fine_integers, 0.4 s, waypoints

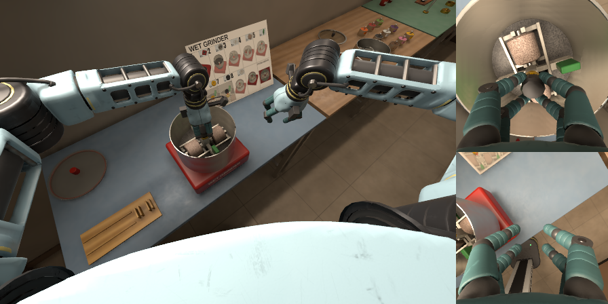R 449 -236 255, 30 0 -95, -16 -99 -5, 34, tips 18 -25 131, 19 25 131, -19 25 131, -19 -25 131. L 476 9 194, 0 1 -100, -99 -12 0, 17, tips 19 18 130, 19 -16 131, -19 -8 131, -19 12 129. Base. Camera 119 -12 673, 47 -9 -88, -19 -98 0
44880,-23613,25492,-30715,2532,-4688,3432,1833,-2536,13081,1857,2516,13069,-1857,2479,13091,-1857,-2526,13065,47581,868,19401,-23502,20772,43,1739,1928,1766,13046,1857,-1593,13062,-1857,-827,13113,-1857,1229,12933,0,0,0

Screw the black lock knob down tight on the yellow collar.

44876,-23699,25484,-30709,2534,-4693,3453,1833,-2546,13079,1857,2494,13064,-1857,2495,13089,-1857,-2508,13038,47524,589,19329,-9918,29755,-8,236,1900,743,12701,1857,-188,12489,-1857,733,12343,-1857,233,12534,-15,-19,1
